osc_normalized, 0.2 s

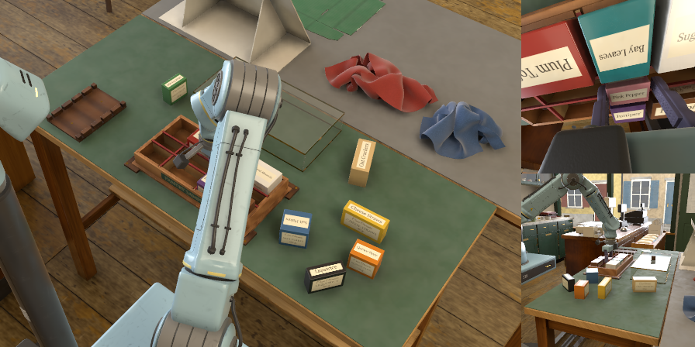R 489 313 60, 0 -1 -100, -2 -100 1, 55. Base. Camera -264 -338 1219, 53 37 -76, 60 -80 3

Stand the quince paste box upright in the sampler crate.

[0.001, 0.006, 0.074, 0.000, 0.000, -0.007, -0.71, 0.000, 0.000, 0.000]
